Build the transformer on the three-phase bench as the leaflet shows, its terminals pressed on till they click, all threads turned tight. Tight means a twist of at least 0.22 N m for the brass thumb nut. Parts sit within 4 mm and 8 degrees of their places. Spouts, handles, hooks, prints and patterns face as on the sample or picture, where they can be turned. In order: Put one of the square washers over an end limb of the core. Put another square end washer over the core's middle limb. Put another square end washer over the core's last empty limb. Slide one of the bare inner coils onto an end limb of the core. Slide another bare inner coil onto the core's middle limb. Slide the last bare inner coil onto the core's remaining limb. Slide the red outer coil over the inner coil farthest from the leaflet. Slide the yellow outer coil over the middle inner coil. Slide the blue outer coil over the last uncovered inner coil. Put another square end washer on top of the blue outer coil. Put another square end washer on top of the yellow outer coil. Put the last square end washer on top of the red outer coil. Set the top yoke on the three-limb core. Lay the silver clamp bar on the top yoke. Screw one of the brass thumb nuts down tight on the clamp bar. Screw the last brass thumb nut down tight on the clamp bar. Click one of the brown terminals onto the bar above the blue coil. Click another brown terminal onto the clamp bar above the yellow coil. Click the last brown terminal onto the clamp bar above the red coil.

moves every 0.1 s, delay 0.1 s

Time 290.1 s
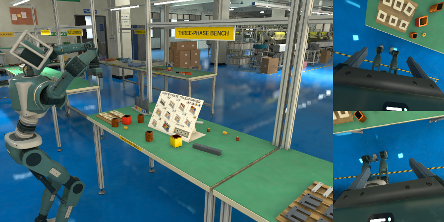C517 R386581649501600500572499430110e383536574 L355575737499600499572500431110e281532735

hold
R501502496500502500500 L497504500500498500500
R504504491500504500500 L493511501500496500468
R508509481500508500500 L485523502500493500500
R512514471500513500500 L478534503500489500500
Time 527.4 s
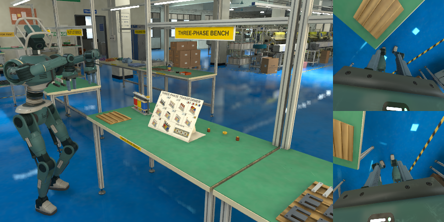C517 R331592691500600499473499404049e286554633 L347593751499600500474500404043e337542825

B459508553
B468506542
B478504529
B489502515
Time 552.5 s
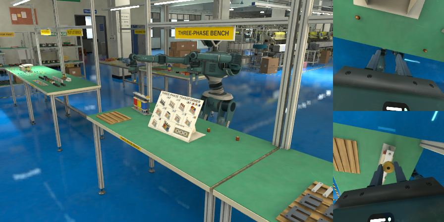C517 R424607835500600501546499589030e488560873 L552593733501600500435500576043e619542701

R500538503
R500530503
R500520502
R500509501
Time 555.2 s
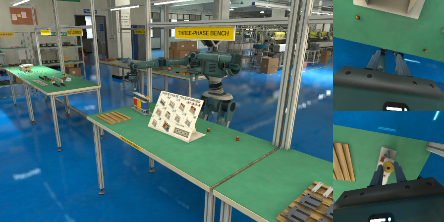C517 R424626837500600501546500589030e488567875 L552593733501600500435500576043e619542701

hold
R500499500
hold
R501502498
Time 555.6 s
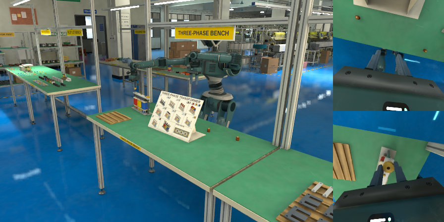C517 R424625837500600501546499589030e488567875 L552593733501600500435500576043e619542701

R502505496
R502509497
R501512499
R500511501
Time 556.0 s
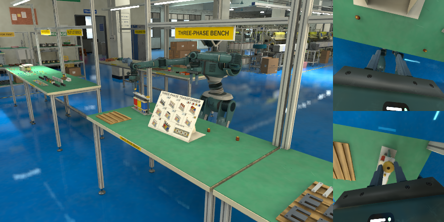C517 R424627836500600501546500589030e488567875 L552593733501600500435500576043e619542701

R500508500
hold
hold
hold
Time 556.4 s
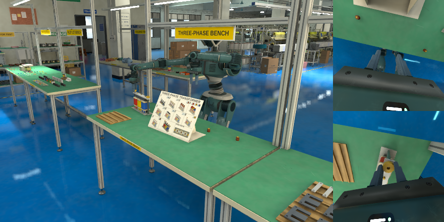C517 R424630836500600501546499589030e488569875 L552593733501600500435500576043e619542701

R500501500
R500502500500503500500
R500502500500522500500
R500502500500544500500
R500502500500556500500
R500502500500558500500
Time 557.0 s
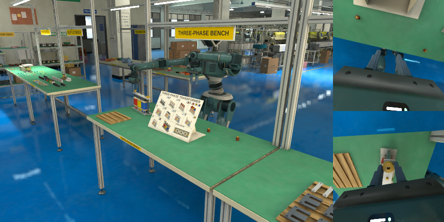C517 R424630836500600501571499570030e488569875 L552593733501600500435500576043e619542701

R500502500500558500500
R500502499500558500500
R500502499500558499500
R499502499500559499500
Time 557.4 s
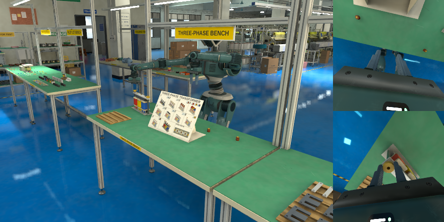C517 R424630836500600501600500496030e488569875 L552593733501600500435500576043e619542701

R499502500500558500500
R499502500500558500500
R499502500500558500500
R499501499500558500500
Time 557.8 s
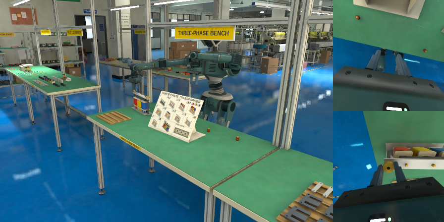C517 R424630836500600501565501424030e488570874 L552593733501600500435500576043e619542701

R499501499500558500500
R499501499500559500500
R499501500500559500500
R499501500500558500500
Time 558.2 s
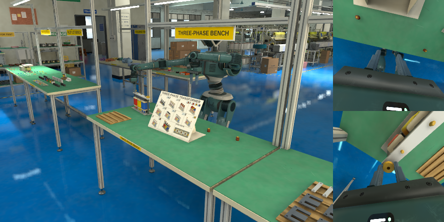C517 R424630836500600501487501401030e488570874 L552593733501600500435500576043e619542701

R499501500500558500500e501499501
R499501500500558500500
R499501500500558500500
R499501500500558500500
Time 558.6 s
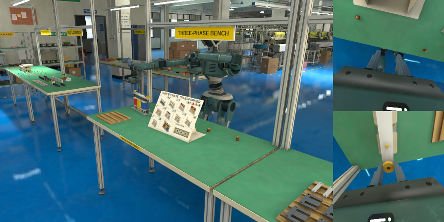C517 R424630836500600501418501442030e488570874 L552593733501600500435500576043e619542701

R499501500500558500500
R499501500500558500500
R499501500500558500500
R499501500500554500500
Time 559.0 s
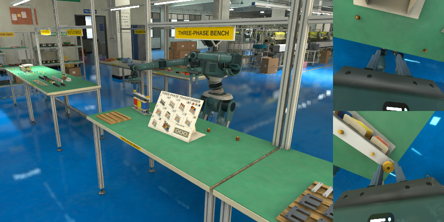C517 R424630836500600501402500521030e488571874 L552593733501600500435500576043e619542701

R500501500500535500500
R500501500500514500500
hold
hold
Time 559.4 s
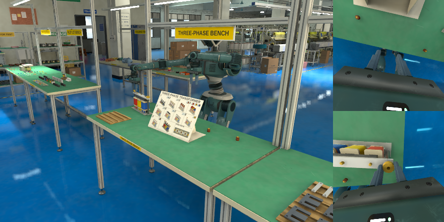C517 R424630836500600501426499567030e489571875 L552593733501600500435500576043e619542701

R499501500500500500510
hold
hold
hold
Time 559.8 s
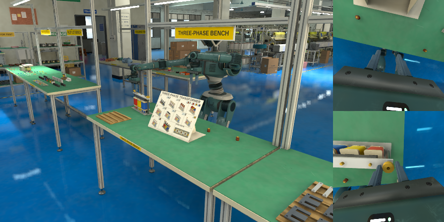C517 R424630836500600501426499567040e488571874 L552593733501600500435500576043e619542701

R501500499500496500500
R501500499500477500500
R500500500500456500500
R499500501500444500500
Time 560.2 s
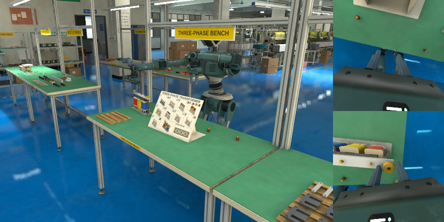C517 R424630836500600501418499557040e489571874 L552593733501600500435500576043e619542701

R500499500500442500500
R500499499500442500500
R500500500500442500500
R500500500500442500500
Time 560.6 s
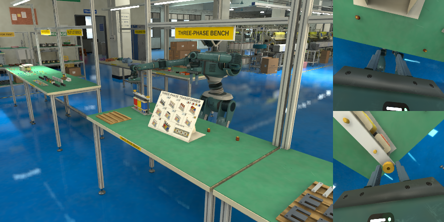C517 R424630836500600501402500480040e488571874 L552593733501600500435500576043e619542701

R500500500500442500500
R500500500500442500500e500494501
R500500500500442500500
R500500501500442500500
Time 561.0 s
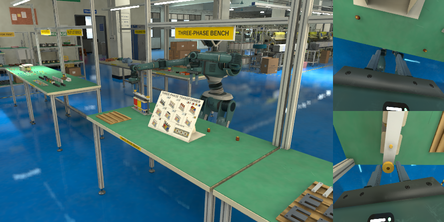C517 R424630836500600501449501414040e488570874 L552593733501600500435500576043e619542701

R500500500500442500500
R500501500500442500500
R500500500499442500500
R500500500499442500500
